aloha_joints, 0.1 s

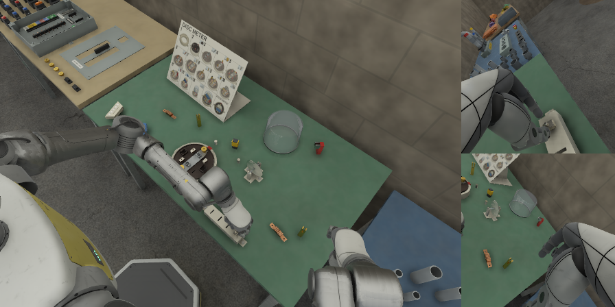R joints 33 106 -41 126 94 -37 7, 525 -439 312, 0 0 -100, 87 50 0, 54, tips 11 2 134, 16 99 135, 7 47 80, -11 43 71. L joints 53 16 -76 100 53 -54 3, 470 -182 66, 0 0 -100, -1 100 0, 8, tips 16 -34 134, 17 -68 135, 7 -47 80, -11 -44 71. Torso joints 869. Base. Camera 230 -372 1044, 39 36 -84, 68 -73 1
[0.933, 0.272, -1.328, 1.752, 0.917, -0.939, 0.050, 0.07, 0.016, -0.034, 0.134, 0.017, -0.068, 0.135, 0.007, -0.047, 0.080, -0.011, -0.044, 0.071, 0.570, 1.847, -0.716, 2.203, 1.637, -0.645, 0.126, 0.52, 0.011, 0.002, 0.134, 0.016, 0.099, 0.135, 0.007, 0.047, 0.080, -0.011, 0.043, 0.071, 0.869, 0.000, 0.000, 0.000]

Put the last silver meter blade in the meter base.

[0.921, 0.263, -1.344, 1.730, 0.906, -0.925, 0.035, 0.07, 0.015, -0.033, 0.134, 0.016, -0.067, 0.135, 0.007, -0.047, 0.080, -0.011, -0.043, 0.071, 0.570, 1.847, -0.716, 2.203, 1.637, -0.645, 0.127, 0.53, 0.011, 0.002, 0.134, 0.016, 0.099, 0.135, 0.007, 0.047, 0.080, -0.011, 0.043, 0.070, 0.869, 0.000, 0.000, 0.000]
